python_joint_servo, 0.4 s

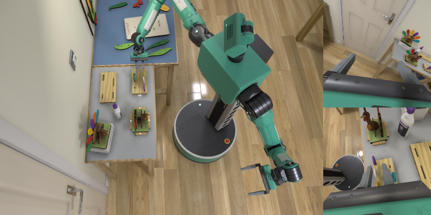R joints 60 100 -89 124 -66 36 -58, 395 -402 203, 31 55 -78, 87 -50 -1, 25. L joints -15 31 76 132 -84 98 -13, 319 520 404, 82 -35 -45, -29 -94 19, 110. Torso joints 790. Base. Camera 776 442 1734, -22 -33 -92, -85 53 1
right.servo_j([1.053, 1.742, -1.560, 2.161, -1.154, 0.621, -1.007])
right.gripper.move(0.025)
left.servo_j([-0.266, 0.534, 1.318, 2.303, -1.466, 1.706, -0.223])
left.gripper.move(0.110)
torso.move(0.790)
base.move(0.000, 0.000, 0.000)

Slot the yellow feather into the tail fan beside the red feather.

right.servo_j([1.133, 1.824, -1.827, 2.038, -0.762, 0.597, -1.572])
left.servo_j([-0.265, 0.537, 1.318, 2.303, -1.465, 1.706, -0.219])
torso.move(0.788)
